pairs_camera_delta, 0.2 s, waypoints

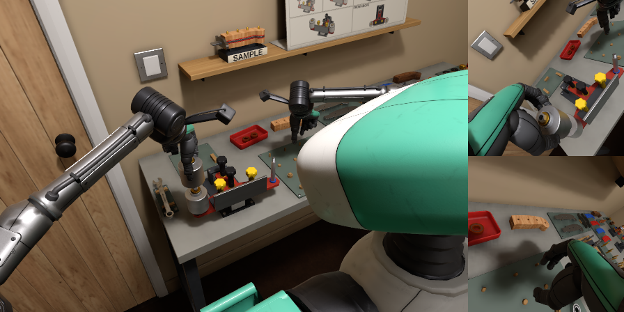R 205 -67 956, 3 77 63, 43 -58 69, 40, tips 15 19 124, 24 74 125, 6 74 125, -10 40 66, -21 39 60. L -97 20 646, 6 78 62, 9 62 -78, 45, tips 15 -15 125, 25 -75 126, 6 -75 125, -10 -43 56, -22 -42 51. Base. Camera 627, -5 -79 -62

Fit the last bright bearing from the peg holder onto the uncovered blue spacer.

R: position x=+90 y=+21 z=-34 rotation rx=+0.1 ry=+9.9 rz=+7.5 grip=-1 thumb thumb_x=+0 thumb_y=+0 thumb_z=+0 index index_x=+0 index_y=-1 index_z=+0 middle middle_x=+0 middle_y=+0 middle_z=+0 ring ring_x=+0 ring_y=+0 ring_z=+0 little little_x=+0 little_y=+0 little_z=+0 | L: position x=+1 y=-1 z=-2 rotation rx=+0.2 ry=-0.1 rz=+0.0 grip=-15 thumb thumb_x=+4 thumb_y=-42 thumb_z=-14 index index_x=-3 index_y=+23 index_z=-6 middle middle_x=-1 middle_y=+21 middle_z=-7 ring ring_x=+0 ring_y=+0 ring_z=+0 little little_x=+1 little_y=+1 little_z=+1 | base forward=-1 left=+0 turn_left=+0.0
